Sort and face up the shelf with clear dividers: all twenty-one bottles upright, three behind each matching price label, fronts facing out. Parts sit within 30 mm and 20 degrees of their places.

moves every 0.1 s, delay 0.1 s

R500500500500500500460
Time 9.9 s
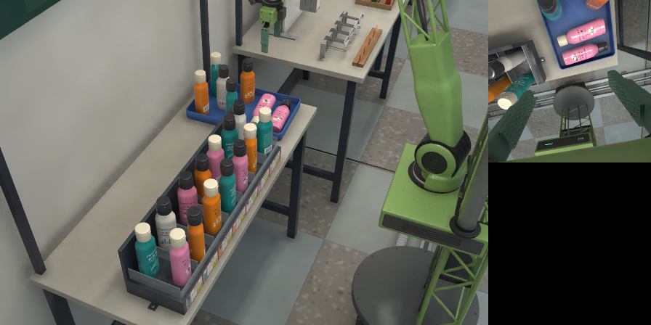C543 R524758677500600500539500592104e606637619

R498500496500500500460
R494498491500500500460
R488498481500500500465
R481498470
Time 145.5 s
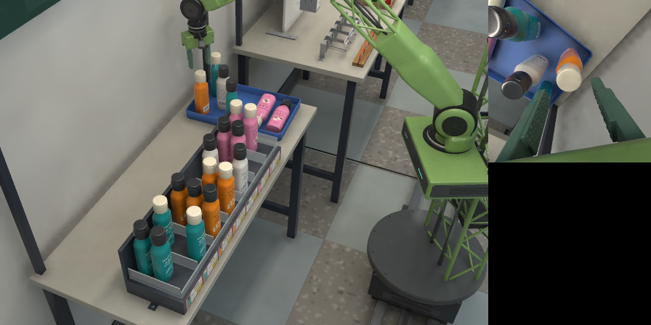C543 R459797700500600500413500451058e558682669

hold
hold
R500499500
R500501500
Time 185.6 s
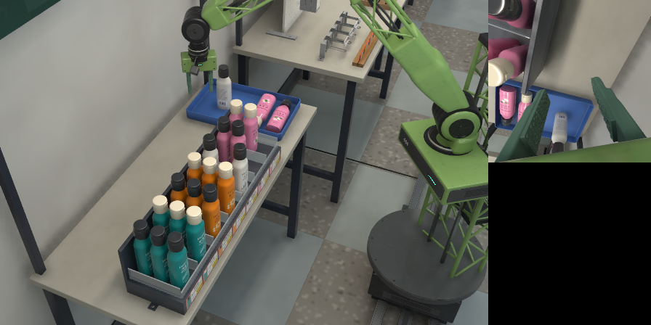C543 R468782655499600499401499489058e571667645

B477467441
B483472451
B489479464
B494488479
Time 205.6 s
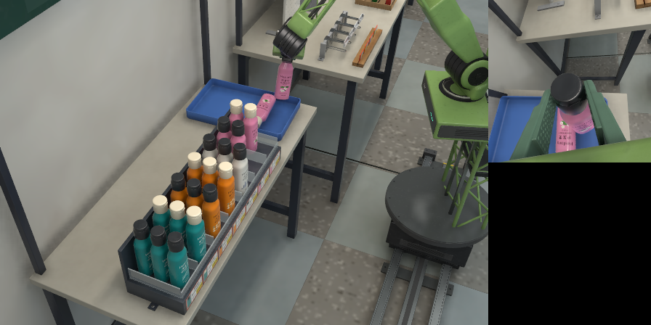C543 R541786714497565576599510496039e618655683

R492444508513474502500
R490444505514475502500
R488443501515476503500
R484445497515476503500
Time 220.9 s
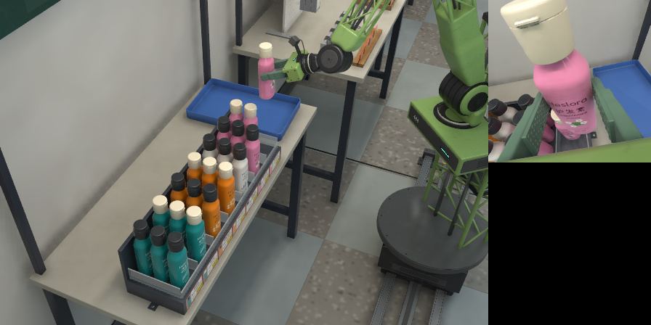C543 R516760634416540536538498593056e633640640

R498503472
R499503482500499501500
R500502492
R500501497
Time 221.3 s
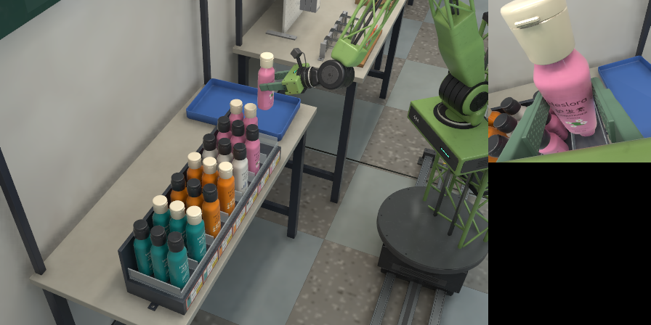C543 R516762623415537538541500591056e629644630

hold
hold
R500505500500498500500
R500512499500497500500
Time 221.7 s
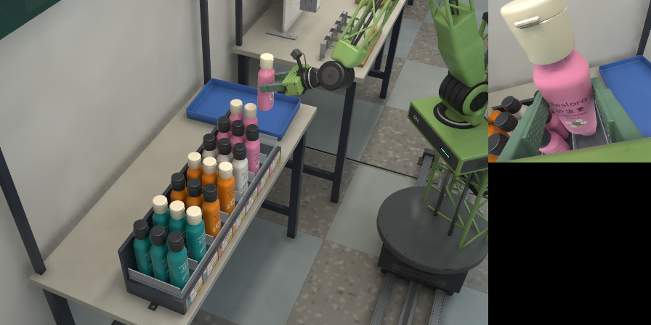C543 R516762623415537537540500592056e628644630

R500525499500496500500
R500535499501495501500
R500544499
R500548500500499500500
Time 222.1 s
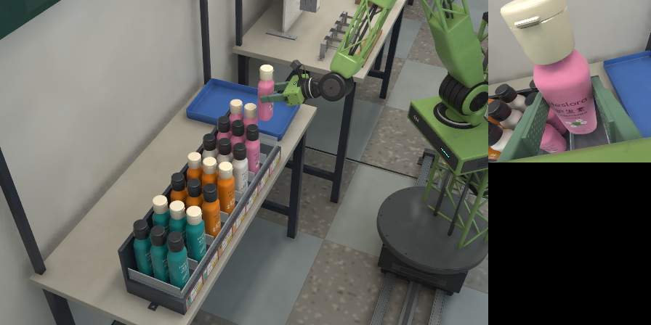C543 R516775622413536532534500594056e621648627

R500549500
R500549501
R500547500
R500545500
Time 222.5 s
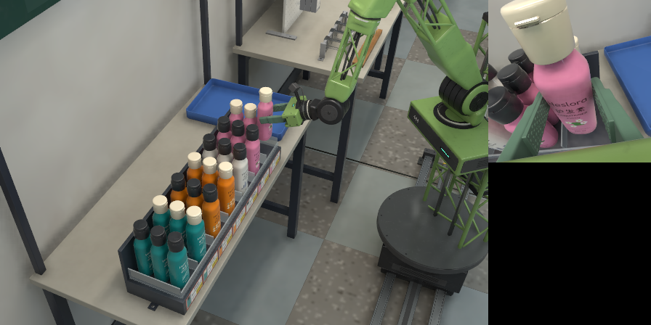C543 R516796622413537532534500594056e604661619

R501538500
R501530500
R501520500
R500512500
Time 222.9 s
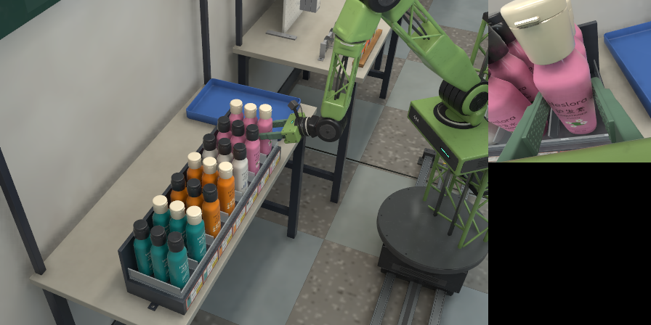C543 R516812622413537532534500594056e591673612

R500505500
hold
hold
R500500500500500500520
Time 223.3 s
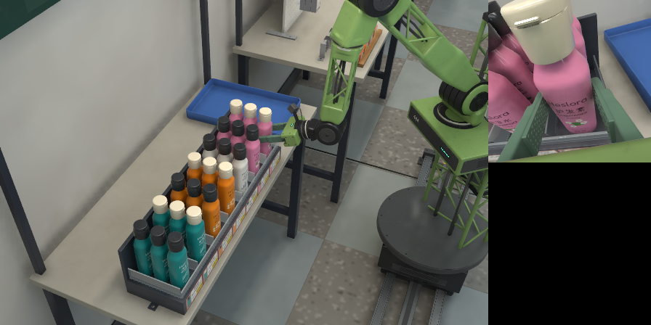C543 R516814622413537532534500594056e588676611

hold
hold
hold
hold
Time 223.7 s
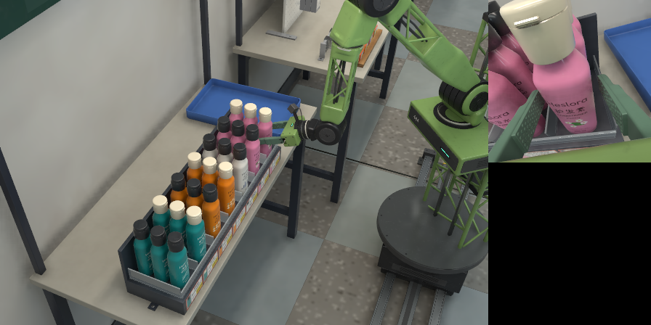C543 R516814622413537532534500594076e588676611

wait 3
R504494499
R510486496
R518473493
R525464491500500500504
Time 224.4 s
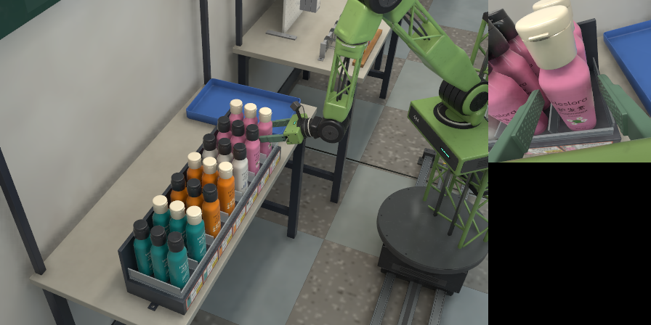C543 R519810621413537532534500594076e591674611

R530457489
R531455489
R530455489
R530456489
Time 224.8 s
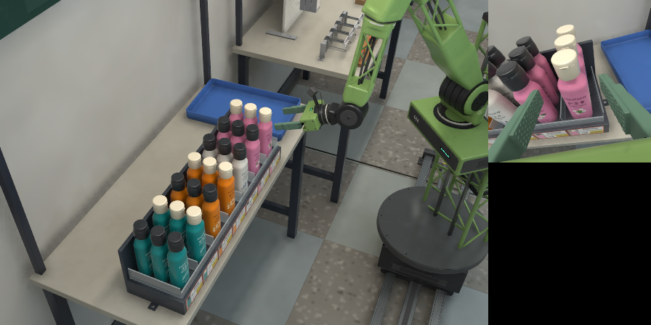C543 R531791617412537532534500594080e611659613

R526462490
R521468492
R514478494
R509487496
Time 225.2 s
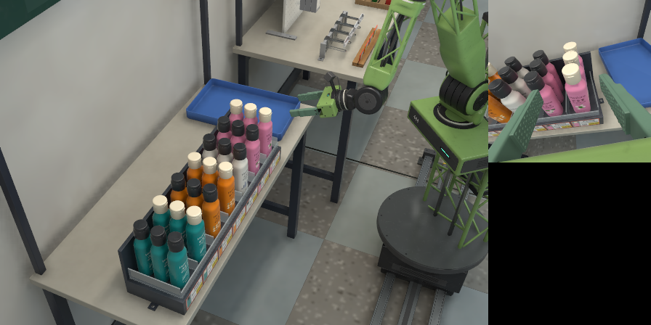C543 R542776613413537532534500594080e631646618

R503495498
R501498500
hold
hold
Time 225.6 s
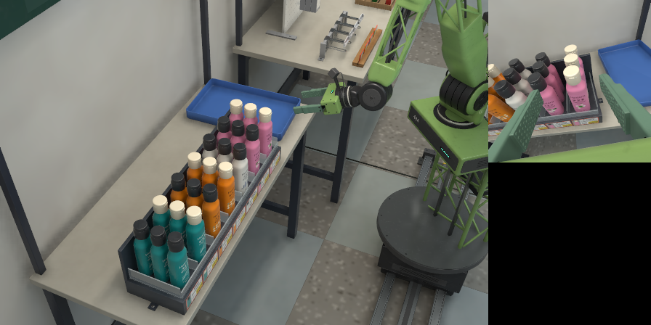C543 R544773612413537532534500594080e636644619

hold
hold
hold
hold
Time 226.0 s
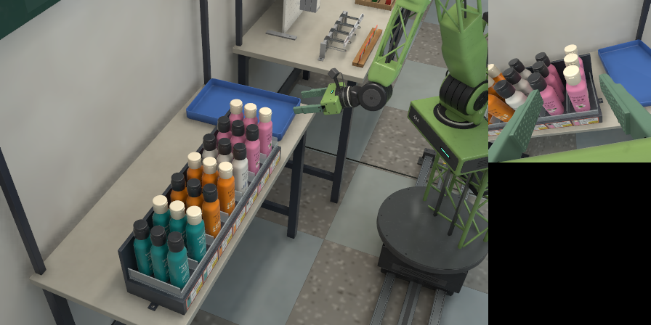C543 R544773612413537532534500594080e635644619

hold
hold
hold
hold
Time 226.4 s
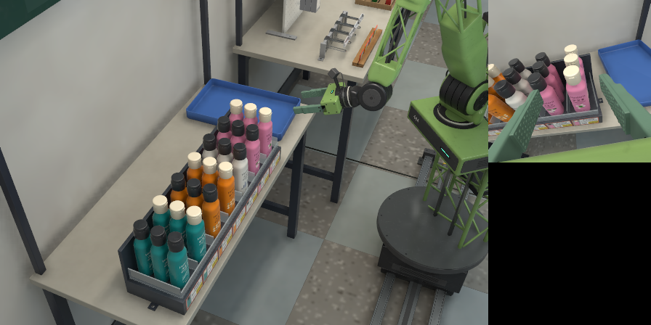C543 R544773612413537532534500594080e635644619

done
